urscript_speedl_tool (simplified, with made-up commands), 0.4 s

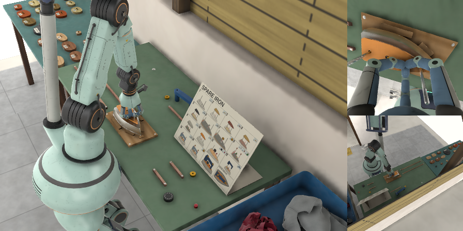R -195 1175 1445, -3 99 15, 28 15 -95, 0, tips 0 -8 133, 8 4 133, -6 4 132. Base. Camera 1246, 0 63 78, 100 0 0

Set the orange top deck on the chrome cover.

speedl(in_tool([0.001, 0.004, 0.019, 0.00, 0.00, 0.00]), a=5)
rq_move(229)
set_thumb([0.000, 0.003, 0.000])
set_index([0.000, 0.000, 0.000])
set_middle([-0.003, 0.000, 0.003])
set_base([0.000, 0.000, 0.000])
